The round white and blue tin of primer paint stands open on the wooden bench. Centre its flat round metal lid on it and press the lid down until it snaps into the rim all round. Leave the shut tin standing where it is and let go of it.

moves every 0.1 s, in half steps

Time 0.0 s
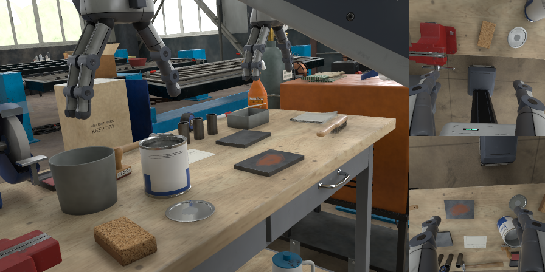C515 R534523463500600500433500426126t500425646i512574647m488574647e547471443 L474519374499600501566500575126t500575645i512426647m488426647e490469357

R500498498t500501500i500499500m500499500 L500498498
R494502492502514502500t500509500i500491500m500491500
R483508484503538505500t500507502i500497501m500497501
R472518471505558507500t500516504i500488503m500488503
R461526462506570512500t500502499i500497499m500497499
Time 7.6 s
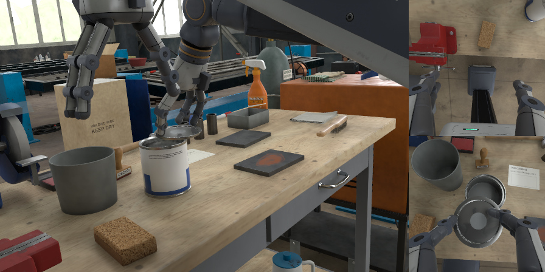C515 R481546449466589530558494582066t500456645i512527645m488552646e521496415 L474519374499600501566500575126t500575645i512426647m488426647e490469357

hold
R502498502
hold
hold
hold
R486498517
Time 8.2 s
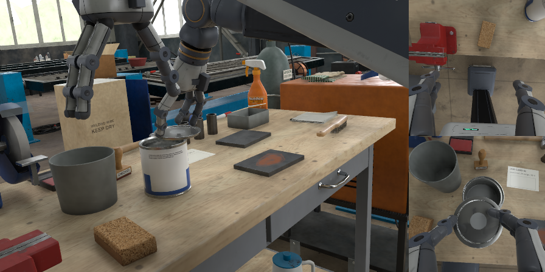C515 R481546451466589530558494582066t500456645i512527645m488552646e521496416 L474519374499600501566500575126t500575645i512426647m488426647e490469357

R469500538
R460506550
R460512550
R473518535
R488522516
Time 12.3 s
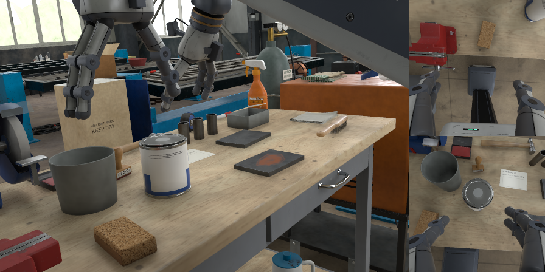C515 R487532449466589530558494582099t500441645i512557647m488558647e527485415 L474519374499600501566500575126t500575645i512426647m488426647e490469357

hold
hold
hold
hold
hold
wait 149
done
